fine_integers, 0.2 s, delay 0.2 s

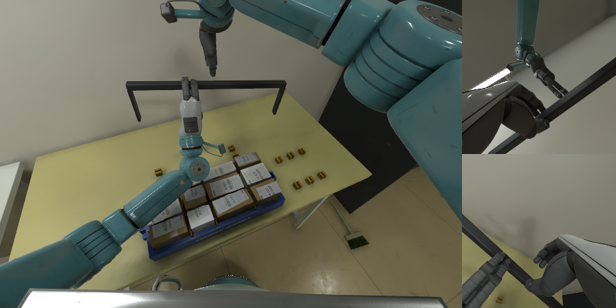R 608 60 368, 0 0 -100, 98 17 0, 35, tips 15 22 124, 21 71 125, 4 72 125. L 587 118 318, 97 17 16, 15 6 -99, 12, tips 14 -33 124, 22 -60 125, 3 -61 127. Base. Head 1 52. Camera 126 1 611, 62 1 -79, 2 -100 0
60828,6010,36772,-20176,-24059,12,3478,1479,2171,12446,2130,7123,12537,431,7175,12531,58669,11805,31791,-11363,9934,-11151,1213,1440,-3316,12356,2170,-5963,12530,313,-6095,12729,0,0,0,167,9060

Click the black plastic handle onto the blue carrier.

60879,5957,36334,-19960,-24044,-190,3433,1461,2175,12449,2127,7170,12546,384,7153,12539,58668,11851,31799,-11382,9921,-11165,0,1939,-6032,11167,2038,-4468,11937,380,-4972,12292,8,-19,1,145,9071
